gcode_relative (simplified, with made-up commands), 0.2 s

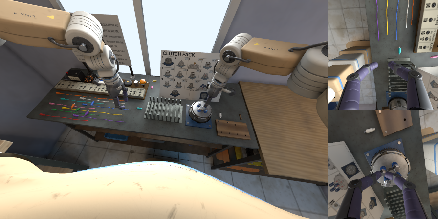R 480 -176 927, 0 1 -100, -93 38 1, 5, tips 0 -11 145, 0 10 146. L 373 249 991, 0 0 -100, 100 0 0, 23, tips 0 20 146, 0 -20 147. Base. Head 8 57. Camera 88 10 1428, 53 8 -84, 14 -99 0

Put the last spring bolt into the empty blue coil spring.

T1 G91 G1 X0.6 Y0.2 Z-0.2 A0.0 B0.1 C-24.6 S0.0
T2 G91 G1 X0.1 Y0.0 Z-0.1
